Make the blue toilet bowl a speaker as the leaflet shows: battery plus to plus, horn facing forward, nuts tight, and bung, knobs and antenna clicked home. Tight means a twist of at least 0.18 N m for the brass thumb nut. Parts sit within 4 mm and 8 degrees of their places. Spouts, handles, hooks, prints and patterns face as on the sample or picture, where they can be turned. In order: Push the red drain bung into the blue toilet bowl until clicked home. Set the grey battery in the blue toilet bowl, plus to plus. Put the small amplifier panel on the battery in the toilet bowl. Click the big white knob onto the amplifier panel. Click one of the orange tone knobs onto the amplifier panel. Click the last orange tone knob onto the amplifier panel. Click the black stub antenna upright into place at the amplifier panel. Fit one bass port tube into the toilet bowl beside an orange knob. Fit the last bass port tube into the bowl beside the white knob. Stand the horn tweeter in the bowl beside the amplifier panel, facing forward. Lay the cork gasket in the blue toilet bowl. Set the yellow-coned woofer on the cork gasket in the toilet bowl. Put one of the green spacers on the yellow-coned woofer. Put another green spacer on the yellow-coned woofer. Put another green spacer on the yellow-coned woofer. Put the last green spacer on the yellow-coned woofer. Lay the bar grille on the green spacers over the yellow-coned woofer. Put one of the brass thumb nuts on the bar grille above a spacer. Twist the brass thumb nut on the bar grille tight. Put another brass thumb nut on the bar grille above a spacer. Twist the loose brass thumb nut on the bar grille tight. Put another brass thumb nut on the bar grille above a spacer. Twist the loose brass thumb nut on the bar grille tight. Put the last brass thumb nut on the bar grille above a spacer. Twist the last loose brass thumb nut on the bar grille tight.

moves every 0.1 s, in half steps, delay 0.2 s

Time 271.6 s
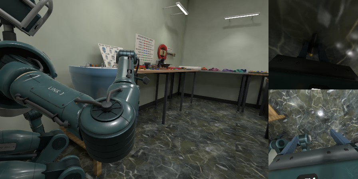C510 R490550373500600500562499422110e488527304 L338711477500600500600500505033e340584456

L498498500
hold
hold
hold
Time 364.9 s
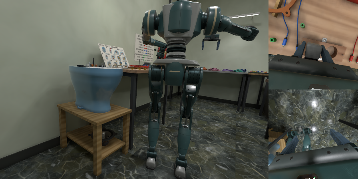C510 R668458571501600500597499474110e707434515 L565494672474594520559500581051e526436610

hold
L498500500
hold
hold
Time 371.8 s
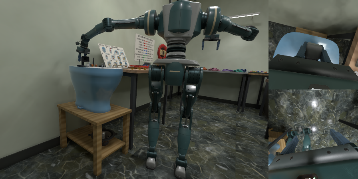C510 R668458571501600500597499474110e707434515 L371500579473594520558499581041e444429526

hold
hold
hold
L500502500
hold
hold
L500502500500500500511
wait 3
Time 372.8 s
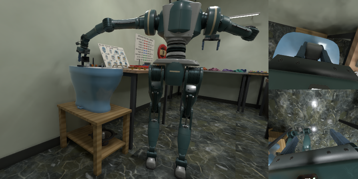C510 R668458571501600500597499474110e707434515 L371500579473594520559499581050e444429526

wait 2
L500482500
L500464500
L500444500
L504432502
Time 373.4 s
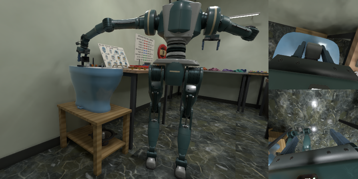C510 R668458571501600500597499474110e707434515 L371497580473594520559499581052e444427525

L514438507500502500500
L527454518498508498483
L550470533498512498500
L571480549496516498500
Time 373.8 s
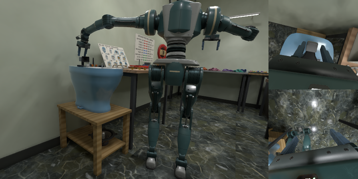C510 R668458571501600500597499474110e707434515 L374483581474594520561499580051e444423522

L585488556496518496500
L588496558496518496500e500498500
L588500558496518496500e500502504
L588502560496516496500
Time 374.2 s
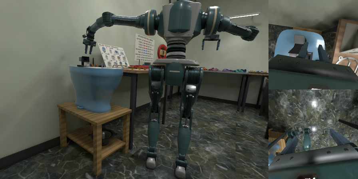C510 R668458571501600500597499474110e707434515 L388480591478595521569500573035e445420520

L590502560496516496500
L590504560496516496500
L588504558496516496500
L588504560496518496500
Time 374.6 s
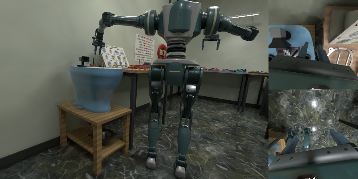C510 R668458571501600500597499474110e707434515 L408480604483596520577500564035e444420524

L588502558496518496500
L588502558496516498500
L588502558498516498500
L588502558498516498500
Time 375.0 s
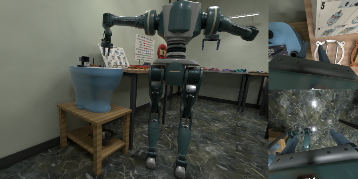C510 R668458571501600500597499474110e707434515 L427481616488597519585500553035e443419534

L588502558496516498500
L586504558494516498500
L583502556496514498500
L577502551496514498500
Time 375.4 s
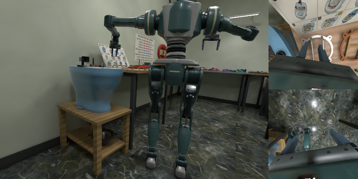C510 R668458571501600500597499474110e707434515 L446481629491598518590500543035e444419547

L560502538498512498500
L540502527498508498500
L519500513
hold
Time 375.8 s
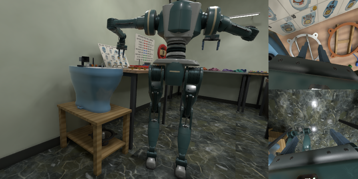C510 R668458571501600500597499474110e707434515 L461482639494599516594500534035e447420558

hold
hold
hold
B503498501
B512494506
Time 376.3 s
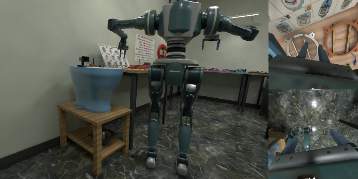C510 R668458571501600500597499474110e707434515 L462482640494599516594500533035e447420559

B525489512
B538483518
B548479522
B554476525
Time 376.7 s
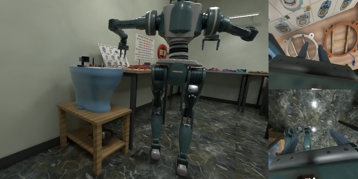C510 R671458579501600500597499476110e713434527 L464482643494599516593500536035e452420563

B555476526
B553476525
B548479522
B539483519
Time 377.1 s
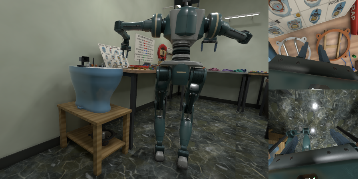C510 R681458606501600500599499483110e727434557 L470482654493599515591500542035e464420574

B528488514
B515493507
B507496503
B509493505
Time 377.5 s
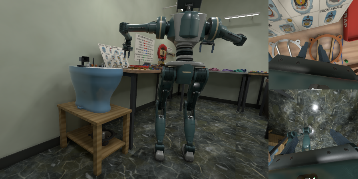C510 R687459625501600500599499489110e734434575 L473482662492599515588500547035e471420580

B520486511
B533479517
B542473521
B547469524
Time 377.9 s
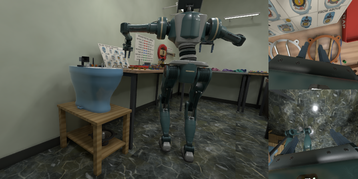C510 R689458632501600500600499491110e739434586 L475482664492599515587500549035e476420583

B549468525
B548469525
B545472523
B538476519
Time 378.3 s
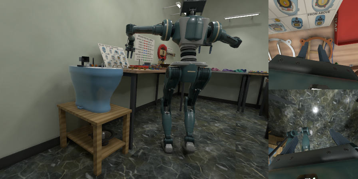C510 R699458657501600500600499498110e751434615 L482482674491599514583500555035e489420593

B528481515
B517488509
hold
hold
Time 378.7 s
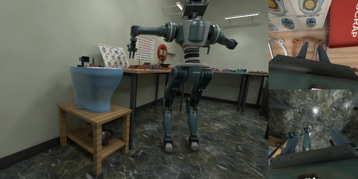C510 R704459676500600500600500503110e758434634 L487482681490599513580500560035e497420600

hold
hold
hold
hold
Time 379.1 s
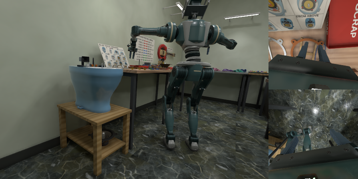C510 R704458676501600500600499504110e758434634 L487482681490599514580500560035e497420600

hold
L512494499498498500500
L526490496496496498500
L551492493494494496500
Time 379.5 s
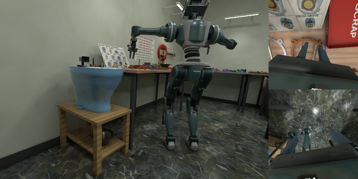C510 R704458676501600500600499504110e758434634 L487482681490599513580500560035e497420600

L567498492492492493500
L569504492492490493500
L563508492492490493500
L567516490492490493500
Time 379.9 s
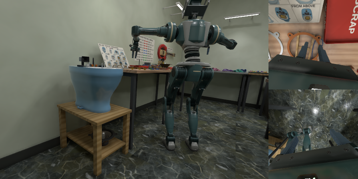C510 R704458676501600500600499504110e758434634 L499481680493599508577500564035e497420602

L571526491491490491500
L555538492493490491500
L530546494494492494500
L512544497496496496500
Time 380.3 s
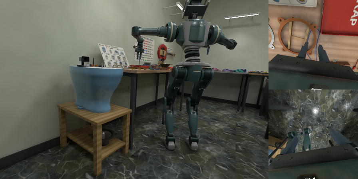C510 R704458677501600500600499504110e758434634 L514486678498600501571500570035e497421605

L504538500
L500532502
L500528500
L500518500
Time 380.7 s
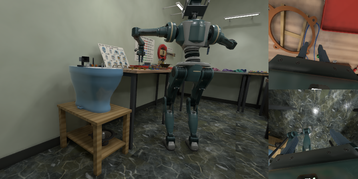C510 R704458677501600500600499504110e758434634 L516494678500600500570500572035e498422608

hold
hold
hold
hold
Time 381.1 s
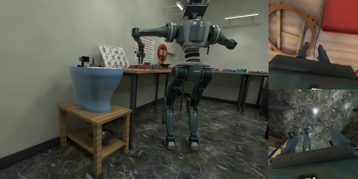C510 R704458677501600500600499504110e758434634 L516497678500600500570500572035e498422608

hold
hold
L498498498
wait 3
L502514498
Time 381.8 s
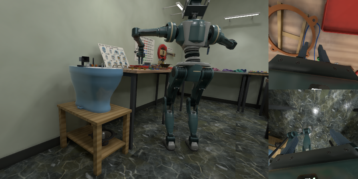C510 R704458676501600500600499504110e758434634 L515497677500600500570500572035e498422608

L502530498500498500489
L502540496
L502540498
L500536498
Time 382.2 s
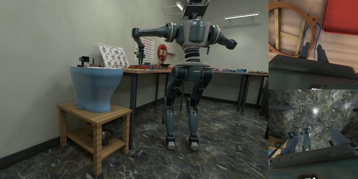C510 R704458677501600500600499504110e758434634 L516502677500600500569500572024e498423609

L500526500
L500514500
hold
hold
